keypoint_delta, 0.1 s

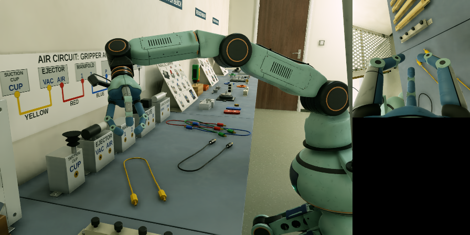R -116 196 650, 21 65 -73, -19 76 62, 31, tips 0 -24 147, 20 12 147, -20 12 147. Base. Camera 371, 0 26 97, 100 0 0

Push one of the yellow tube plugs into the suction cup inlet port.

R499522500501497497499503503i500500500m500500500
